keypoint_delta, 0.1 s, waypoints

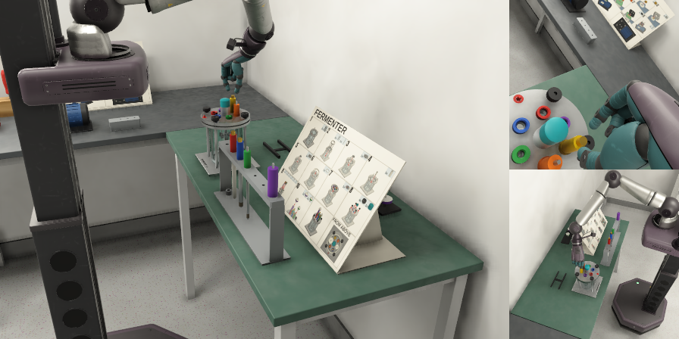R -74 452 1563, -1 100 1, -73 -1 69, 13, tips 15 27 124, 15 67 125, 7 43 74, -10 40 66, -22 39 59. Base. Camera 711, 0 43 90, 100 0 0

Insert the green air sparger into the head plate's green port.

R500498501503499495497500501t500500500i500500500m500500500r500500500l500500500 B500500500
